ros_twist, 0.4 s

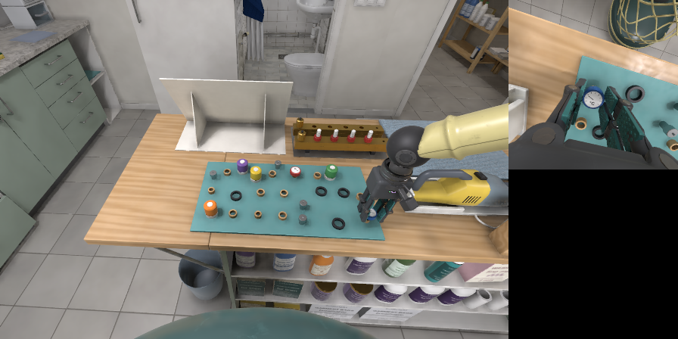R 509 -342 56, -1 1 -100, 9 100 1, 33. Base. Camera 132 -5 622, 70 -3 -72, -4 -100 0

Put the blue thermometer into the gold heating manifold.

twist: {linear: {x: 0.102, y: -0.003, z: 0.125}, angular: {x: 0.00, y: 0.00, z: 0.00}}
gripper: {position: 0.000}
cmd_vel: {linear: {x: 0.000, y: 0.000}, angular: {z: 0.000}}
